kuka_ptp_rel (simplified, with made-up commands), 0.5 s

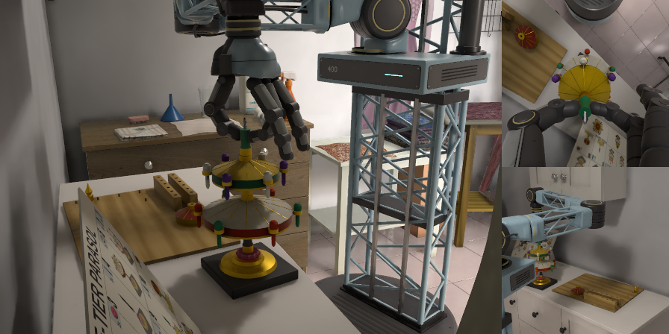R joints 29 89 97 102 -87 96 -38, 692 221 1069, 0 0 -100, -36 93 0, 12, tips 0 -19 157, 30 97 175, 0 16 160, -30 95 176. Torso joints 635. Base. Camera 1205 898 1283, -58 -76 -30, -79 61 -2

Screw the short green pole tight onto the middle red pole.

PTP_REL {A1 0.00, A2 -0.69, A3 -0.17, A4 -0.24, A5 0.72, A6 -0.33, A7 42.97}
GRIP(0.0)
SET_torso({t1 -3.7})
